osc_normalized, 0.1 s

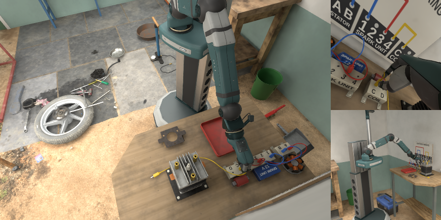R 407 647 896, 5 22 -97, 55 80 22, 4, tips 15 33 125, 15 61 125, 6 43 74. Base. Camera 760 624 1631, -38 -43 -82, -71 71 -5

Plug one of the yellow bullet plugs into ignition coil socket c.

[-0.002, 0.003, -0.001, 0.000, 0.000, 0.000, 1.00, 0.000, 0.000, 0.000, 0.000, -0.006, 0.000, 0.000, 0.000, 0.000, 0.000, 0.000, 0.000]
